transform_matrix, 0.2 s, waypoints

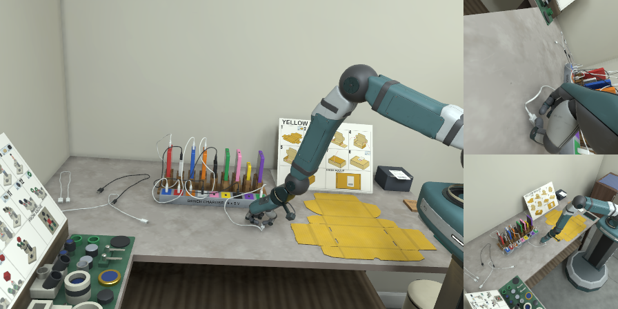R 459 -405 3, -18 -33 -93, 96 -28 -8, 2, tips 17 34 106, 18 59 107, 7 44 74. Base. Camera 695 742 707, -9 -93 -37, -99 6 10
matrix: 0.233 0.956 -0.175 0.459 0.902 -0.280 -0.328 -0.405 -0.363 -0.081 -0.928 0.003; gripper: 0.002; thumb: 0.017 0.034 0.106; index: 0.018 0.059 0.107; middle: 0.007 0.044 0.074
base: 0.000 0.000 0.000

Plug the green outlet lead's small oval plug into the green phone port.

matrix: 0.237 0.955 -0.176 0.457 0.901 -0.284 -0.327 -0.404 -0.363 -0.081 -0.928 0.003; gripper: 0.003; thumb: 0.017 0.034 0.107; index: 0.018 0.060 0.107; middle: 0.007 0.043 0.074
